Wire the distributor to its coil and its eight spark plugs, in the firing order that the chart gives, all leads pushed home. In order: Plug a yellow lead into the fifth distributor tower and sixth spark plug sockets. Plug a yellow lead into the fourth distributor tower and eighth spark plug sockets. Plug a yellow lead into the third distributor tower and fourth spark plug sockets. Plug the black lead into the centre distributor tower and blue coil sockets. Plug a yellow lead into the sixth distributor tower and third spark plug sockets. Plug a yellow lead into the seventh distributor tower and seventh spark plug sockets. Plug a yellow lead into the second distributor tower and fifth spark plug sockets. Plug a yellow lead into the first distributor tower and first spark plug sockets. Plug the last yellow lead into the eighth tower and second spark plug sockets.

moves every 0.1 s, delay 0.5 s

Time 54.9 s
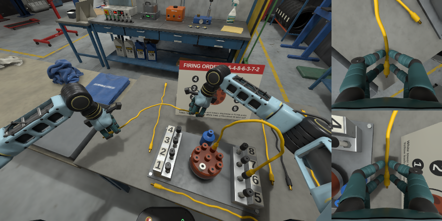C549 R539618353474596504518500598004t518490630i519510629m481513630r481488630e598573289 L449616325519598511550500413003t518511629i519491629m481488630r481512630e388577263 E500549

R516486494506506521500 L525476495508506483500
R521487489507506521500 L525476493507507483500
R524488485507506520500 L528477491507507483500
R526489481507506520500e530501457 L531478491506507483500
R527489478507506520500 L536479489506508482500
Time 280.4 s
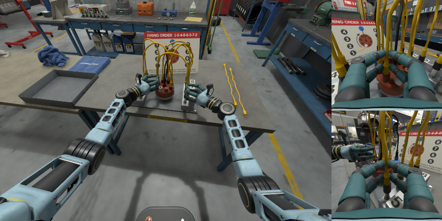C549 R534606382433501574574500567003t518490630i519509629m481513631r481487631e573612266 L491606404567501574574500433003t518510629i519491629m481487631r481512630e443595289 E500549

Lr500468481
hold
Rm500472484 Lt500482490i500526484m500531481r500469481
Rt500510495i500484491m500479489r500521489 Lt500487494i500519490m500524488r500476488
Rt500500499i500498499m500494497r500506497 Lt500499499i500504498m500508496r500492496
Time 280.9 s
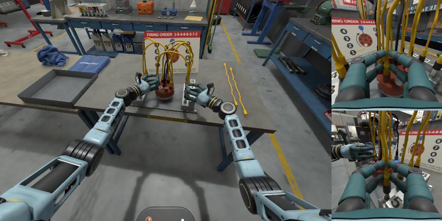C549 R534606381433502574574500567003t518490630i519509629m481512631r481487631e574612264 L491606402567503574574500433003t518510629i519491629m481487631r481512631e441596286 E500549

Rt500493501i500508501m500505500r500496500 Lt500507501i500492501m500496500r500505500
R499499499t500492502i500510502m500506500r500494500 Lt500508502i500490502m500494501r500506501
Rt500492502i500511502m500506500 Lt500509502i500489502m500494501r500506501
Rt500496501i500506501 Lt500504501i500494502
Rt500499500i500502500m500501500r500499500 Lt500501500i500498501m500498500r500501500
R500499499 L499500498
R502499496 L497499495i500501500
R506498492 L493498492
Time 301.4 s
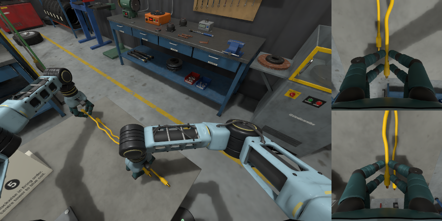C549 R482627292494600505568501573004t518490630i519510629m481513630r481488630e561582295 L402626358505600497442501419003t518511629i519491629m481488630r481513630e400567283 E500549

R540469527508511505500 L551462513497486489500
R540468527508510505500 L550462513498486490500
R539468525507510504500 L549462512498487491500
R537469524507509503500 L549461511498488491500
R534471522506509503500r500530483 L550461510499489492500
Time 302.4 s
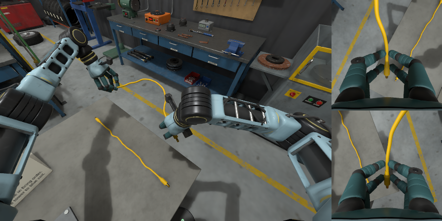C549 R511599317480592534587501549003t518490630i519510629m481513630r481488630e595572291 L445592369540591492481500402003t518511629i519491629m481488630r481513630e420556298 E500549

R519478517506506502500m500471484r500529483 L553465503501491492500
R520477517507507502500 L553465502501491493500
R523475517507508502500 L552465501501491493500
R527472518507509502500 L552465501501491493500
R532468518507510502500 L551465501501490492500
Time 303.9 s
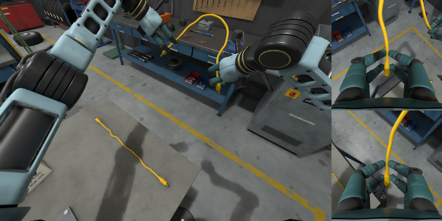C549 R549563342491576564599501513003t518490630i519510629m481513630r481488630e615557277 L508549377565574516524500403003t518511629i519491629m481488630r481513630e448538301 E500549

R545460513506513499500 L519481502503491494500e508491498
R538465513506511498500m500472484 L520480502503492494500
R530472511506509498500 L519481501503493495500
R517483507 L513487500502495496500
R506492503
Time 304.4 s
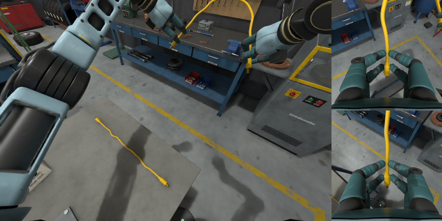C549 R573544349504570571600501493003t518490630i519510629m481513630r481488630e619551272 L517541378568568527537500407003t518511629i519491629m481488630r481513630e450537301 E500549

hold
L498499498
R498499499
hold
hold
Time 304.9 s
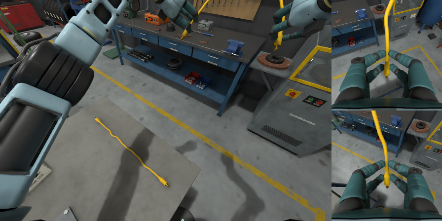C549 R589530354516564575598501478003t518490630i519509629m481513630r481488630e618547273 L526533380569562537547500412003t518511629i519491629m481488630r481513630e454533300 E500549

hold
B498499502
B490493511
B479483524
B467474536
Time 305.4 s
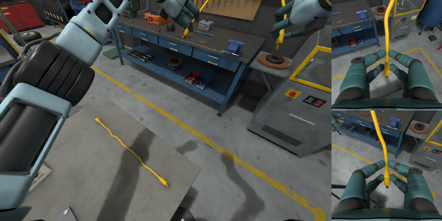C549 R590530355517564575598500478003t518490630i519509629m481513630r481488630e619547273 L526532380569561538548500412003t518511629i519491629m481488630r481513630e454533300 E500549

Rt500518491i500474485 B459468544
B456464549
B457465549
B462469543
Rr500528484 B470476533
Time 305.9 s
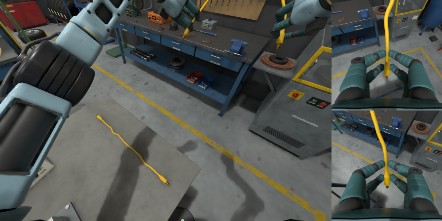C549 R590530354517564575598500478003t518490630i519509629m481513630r481488630e620547271 L527533380570561538548500412003t518511629i519491629m481488630r481513630e455533298 E500549

B482486520
Rm500472485 B492496508
Ri500475485 B494503503
B487507504
B478511508
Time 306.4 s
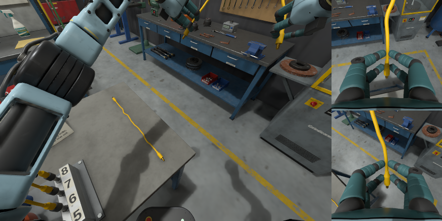C549 R590529355517564575598501478003t518490630i519509629m481513630r481488630e619547274 L526532381569561538548501412003t518511629i519491629m481488630r481513630e454533299 E500549

Rm500473485 B469514511
B461517513
B454520516
B448523518
B444525520
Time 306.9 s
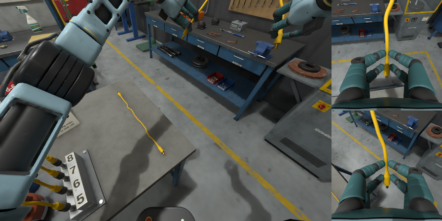C549 R589530355517564575598500478003t518490630i519509629m481513630r481488630e618547272 L526533381569561538548500412003t518511629i519491629m481488630r481513630e453533298 E500549

B440526521
B437528522
B435529523
B435528523
B435528523
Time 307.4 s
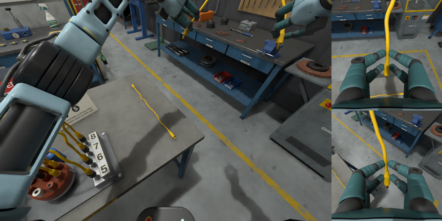C549 R590530354517564575598501478003t518490630i519509629m481513630r481488630e618547273 L526532380569561538548500412003t518511629i519491629m481488630r481513630e453533299 E500549

B437527522
B441526521
B445524520
B450522518
B456520515
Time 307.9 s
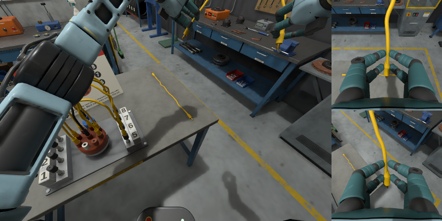C549 R590529355517564575598500478003t518490630i519509629m481513630r481488630e619547273 L526532380569561538548500412003t518511629i519491629m481488630r481513630e454533300 E500549

B464517513
B471513510
B479509507
B487506504
hold
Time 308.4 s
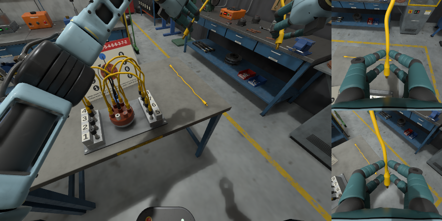C549 R590530355517564575598500478003t518490630i519509629m481513630r481488630e617547272 L527532381569561538548500412003t518511629i519491629m481488630r481513630e453533297 E500549

hold
hold
hold
hold
hold
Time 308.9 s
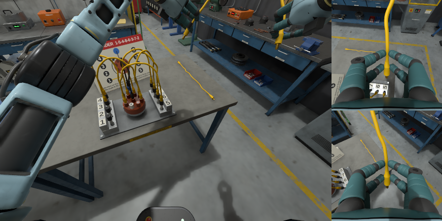C549 R590530355517564575598500478003t518490630i519510629m481513630r481488630e619547274 L527532381569561538548500412003t518511629i519491629m481488630r481513630e455533301 E500549

hold
hold
hold
hold
hold
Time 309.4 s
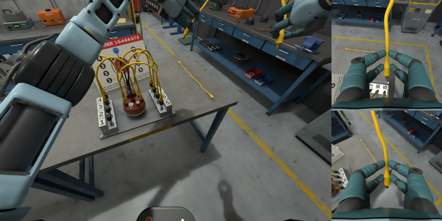C549 R590530355517564575598500478003t518490630i519510629m481513630r481488630e618547272 L526532380569561538548500412003t518511629i519491629m481488630r481513630e454533299 E500549

hold
hold
hold
hold
hold
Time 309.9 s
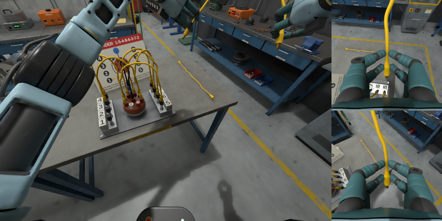C549 R590530355517564575598500478003t518490630i519510629m481513630r481488630e618547273 L526532380569561538548500412003t518511629i519491629m481488630r481513630e454533299 E500549

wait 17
Rt500517491
hold
hold
R492502496501498500500t500518491i500474485 L495501495501499499500
R484506494502496500500m500472484 L490504491501499498500
R472511494503493499500 L481507489502499496500
R462514496504489499500 L474507488502499495500
R453517497505485499500 L467506488503499493500
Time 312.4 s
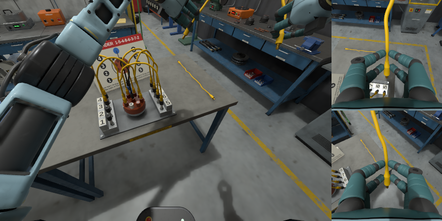C549 R590530355517564575598500478003t518490630i519510629m481513630r481488630e618547273 L526532380569561538548500412003t518510629i519491629m481488630r481513630e454533300 E500549

R447519497505482500500m500473485 L463504487504499492500
R444519496506480500500 L461501486505500491500
R443518496506479501500i500475485e496510504 L459498484505501491500
R443516496506479501500t500517491 L457499483505501491500
R444515497506479502500 L454501481506501490500
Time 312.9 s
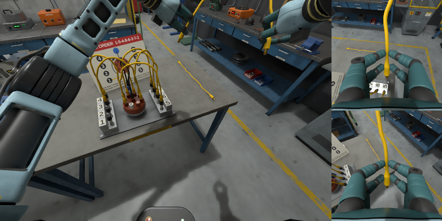C549 R580534354510561579599500488003t518490630i519510630m481513630r481488630e619549273 L520534377571557541550500413003t518510629i519491629m481488630r481513630e443541302 E500549

R445515498506479502500 L451506478506500489500
R446515499507479503500i500474485 L449511475506499490500e451533468
R448514500507480503500t500518491m500472485 L448516473505498490500e451532461
R450515500508481504500 L448520472505497491500e452529454
R452515501508481504500 L449524473505496491500e455526448
